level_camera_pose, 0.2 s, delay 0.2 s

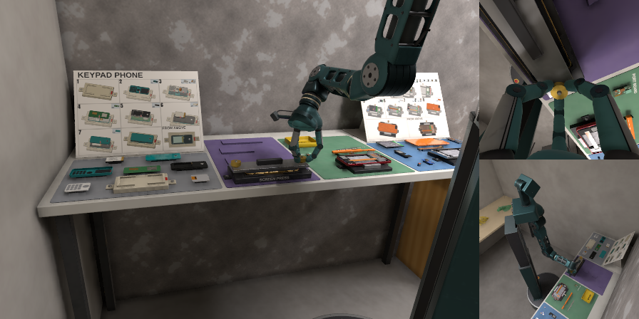R 201 345 923, 0 100 0, 68 1 73, 22, tips 0 -19 151, 16 9 151, -17 10 152. Base. Camera 1198, 1 36 93, 100 -3 0
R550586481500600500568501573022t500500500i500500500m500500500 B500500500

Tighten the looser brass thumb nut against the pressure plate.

R550586481500600500599500515007t500521489i474486482m529483479
